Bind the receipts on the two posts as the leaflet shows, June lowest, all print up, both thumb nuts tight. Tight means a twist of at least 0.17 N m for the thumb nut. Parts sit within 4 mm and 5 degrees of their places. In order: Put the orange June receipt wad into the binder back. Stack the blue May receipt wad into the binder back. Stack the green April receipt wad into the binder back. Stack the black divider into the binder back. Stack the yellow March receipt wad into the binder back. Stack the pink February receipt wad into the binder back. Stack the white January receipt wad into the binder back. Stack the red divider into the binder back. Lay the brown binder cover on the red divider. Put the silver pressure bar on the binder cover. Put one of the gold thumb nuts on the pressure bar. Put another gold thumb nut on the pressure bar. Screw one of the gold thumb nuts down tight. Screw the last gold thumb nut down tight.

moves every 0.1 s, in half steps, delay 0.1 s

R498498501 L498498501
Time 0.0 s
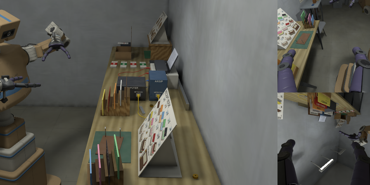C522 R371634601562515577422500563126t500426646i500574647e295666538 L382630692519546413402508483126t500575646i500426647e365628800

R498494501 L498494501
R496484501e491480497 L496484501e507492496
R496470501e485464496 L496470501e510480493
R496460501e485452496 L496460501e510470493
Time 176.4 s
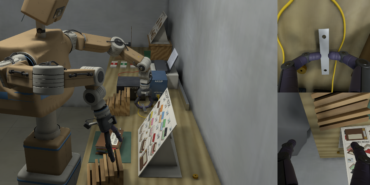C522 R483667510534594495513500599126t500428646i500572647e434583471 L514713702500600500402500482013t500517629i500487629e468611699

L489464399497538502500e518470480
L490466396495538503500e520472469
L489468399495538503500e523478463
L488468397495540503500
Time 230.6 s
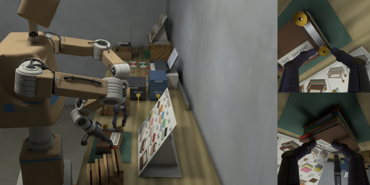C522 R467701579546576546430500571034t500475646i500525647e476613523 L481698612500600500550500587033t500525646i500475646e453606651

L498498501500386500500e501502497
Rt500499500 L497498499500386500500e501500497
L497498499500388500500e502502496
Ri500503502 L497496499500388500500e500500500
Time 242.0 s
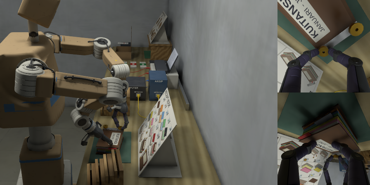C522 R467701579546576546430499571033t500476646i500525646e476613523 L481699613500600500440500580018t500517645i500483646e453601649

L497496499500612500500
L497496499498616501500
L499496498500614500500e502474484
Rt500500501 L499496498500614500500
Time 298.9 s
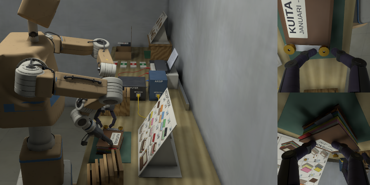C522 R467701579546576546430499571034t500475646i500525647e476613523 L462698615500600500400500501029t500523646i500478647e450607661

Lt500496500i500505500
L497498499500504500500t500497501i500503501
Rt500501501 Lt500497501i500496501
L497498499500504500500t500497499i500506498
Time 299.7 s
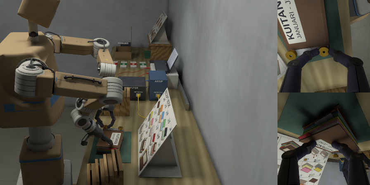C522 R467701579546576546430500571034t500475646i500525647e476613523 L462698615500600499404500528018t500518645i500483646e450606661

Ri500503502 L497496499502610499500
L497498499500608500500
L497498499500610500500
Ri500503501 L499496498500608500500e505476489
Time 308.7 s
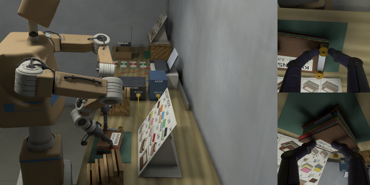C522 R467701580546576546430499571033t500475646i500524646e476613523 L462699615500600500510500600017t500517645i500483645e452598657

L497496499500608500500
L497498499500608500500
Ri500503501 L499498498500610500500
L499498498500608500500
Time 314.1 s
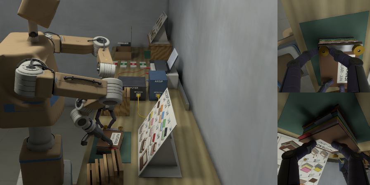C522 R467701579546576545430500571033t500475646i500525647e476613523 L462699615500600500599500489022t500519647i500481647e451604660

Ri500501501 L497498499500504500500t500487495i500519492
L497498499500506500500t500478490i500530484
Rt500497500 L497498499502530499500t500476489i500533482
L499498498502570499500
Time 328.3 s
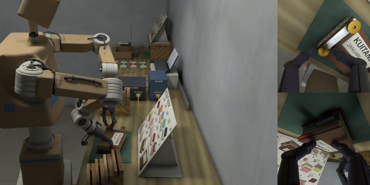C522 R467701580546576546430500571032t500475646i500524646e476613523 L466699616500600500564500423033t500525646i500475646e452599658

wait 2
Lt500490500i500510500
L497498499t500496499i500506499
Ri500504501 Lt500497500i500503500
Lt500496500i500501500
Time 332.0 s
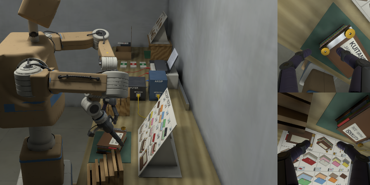C522 R482684554543586529451494587061t500461646i500538647e482596498 L468692620504600499570497428057t500537646i500463647e450594664

R555452414490524514500 L506486520498460497500
R558452418489522512500 L506486520498460494500
R560454421491520511500 L508486519498462494500
R557456427491516508500e474466447 L508486519499462496500
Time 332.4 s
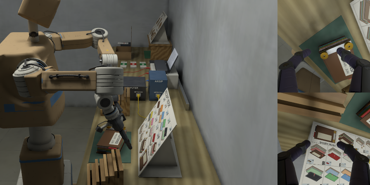C522 R494675536538591517468496594060t500461646i500538647e478586478 L470689624507600499587494451059t500538646i500463647e448594668

R548462439493514507500 L506486520499460496500
R533472456494510506500 L505486518497460495500
R516484477497506502500 L506486520497462495500
R506492494 L505484521497462495500
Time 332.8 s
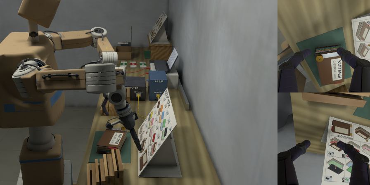C522 R505667522533594509478499597060t500461646i500538647e473580468 L472686628511599500598490481059t500538646i500463647e446593673

L505484521497462495500
L503486519495462496500
Re502504503 L503486519494462494500e490492514
L502484518496462493500
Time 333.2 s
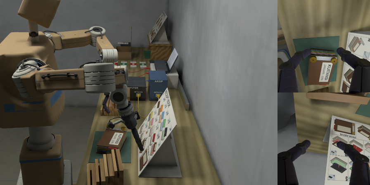C522 R505667522534594508478500598060t500461646i500538647e473580468 L474684632513599501599487506059t500538646i500463647e444593676

L502484518494462494500
L504484517494460494500
L503486519494462494500
L503484519494462494500
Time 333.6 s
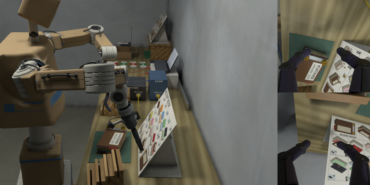C522 R505667522534594508478500598060t500461646i500538647e473580468 L475681636518598501591483538059t500538646i500463647e441591680

L502484518494462494500e491480508
L504484517495462496500e495476503
R497498499 L502484518495462496500e493484507
L502484518494462494500
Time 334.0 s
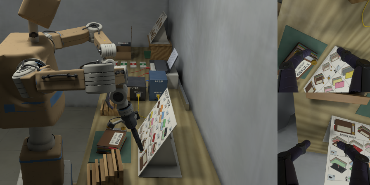C522 R505667522534594508478500598060t500461646i500538647e473580468 L476678640521598502579482559059t500538646i500463647e439588682

L502486518493462493500
L502484518491462494500
L500484517491464494500
L501484516491464494500
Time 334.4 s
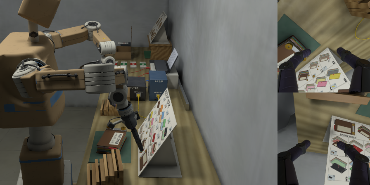C522 R505667522534594508478500598060t500461646i500538647e473580468 L477675644524597503555484582059t500538646i500463647e436587686

L501484516491464494500
L500484517491462494500
L500484517490462492500
L501484516490464492500e486488512
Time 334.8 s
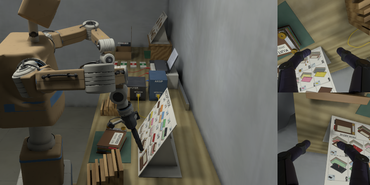C522 R505667522534594508478500598060t500461646i500538647e473580468 L478672647528596503533487593059t500538646i500463647e434587688

L500484517491462494500e488478508
L501484516491462494500e490482507
L500484514491464494500e492490506
L500484514491464494500
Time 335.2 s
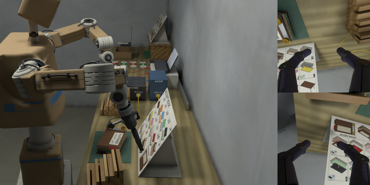C522 R505667522534594508478500598060t500461646i500538647e473580468 L479669651531595504506494600059t500538646i500463647e431584690

L499488513492470496500
L500490510495480496500
L499494506498490497500
L498496501499496498500
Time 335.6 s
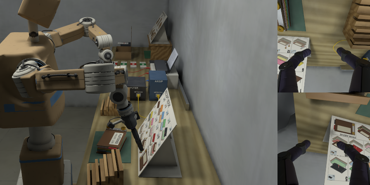C522 R505667522534594508478500598060t500461646i500538647e473580468 L479667654533594506484499599059t500538646i500463647e429583691

hold
hold
hold
hold
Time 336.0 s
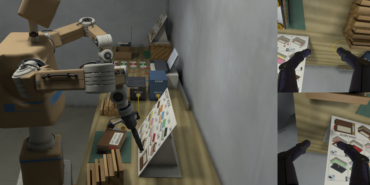C522 R505667522534594508478500598060t500461646i500538647e473580468 L479667654534594506483500598059t500538646i500463647e429583692

R499498498
hold
hold
hold
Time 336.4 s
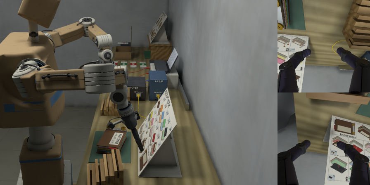C522 R505667522534594508478500598060t500461646i500538647e473580468 L479667654534594506483500598059t500538646i500463647e429583692

hold
hold
hold
hold
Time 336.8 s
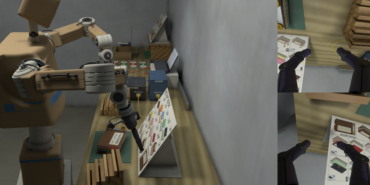C522 R505667522534594508478500598060t500461646i500538647e473580468 L479667654534594506483500598059t500538646i500463647e429583692

done
